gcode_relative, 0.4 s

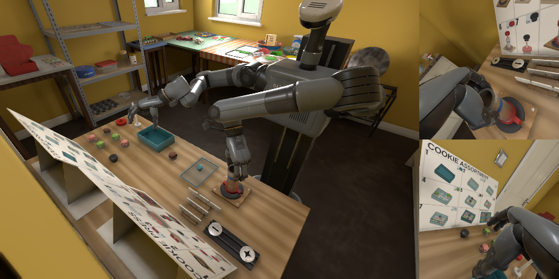R 536 -448 168, 31 -14 -94, 63 -71 31, 86, tips 16 -5 124, 28 97 125, 6 98 125, -13 40 67. L 457 -23 111, 0 -1 -100, -45 -89 1, 36, tips 16 -21 123, 26 -73 124, 6 -73 124, -13 -41 57. Base. Camera 893 229 647, -60 -51 -62, -66 75 2

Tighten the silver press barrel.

T1 G91 G1 X0.0 Y0.0 Z0.0 A0.0 B0.0 C0.0 S85.9
T2 G91 G1 X-0.5 Y-2.5 Z-0.5 A0.0 B0.0 C-44.5 S21.1
